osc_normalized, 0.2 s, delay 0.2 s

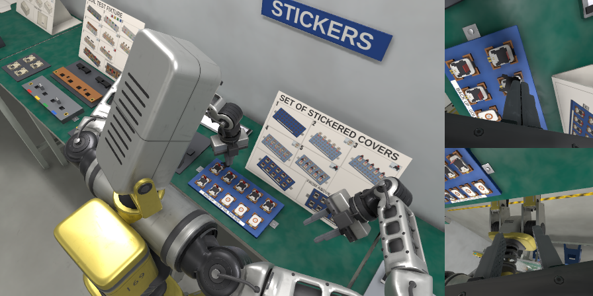R 315 -294 159, -48 48 -74, -27 -88 -39, 39. L 396 56 76, 1 0 -100, 85 -52 1, 0. Base. Camera -105 -349 899, 49 42 -76, 65 -76 0

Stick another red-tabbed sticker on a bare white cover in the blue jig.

[0.000, 0.000, 0.000, 0.000, 0.000, 0.000, 0.29, -0.155, -0.140, -0.042, 0.006, -0.005, 0.235, 1.00, 0.000, 0.000, 0.000]
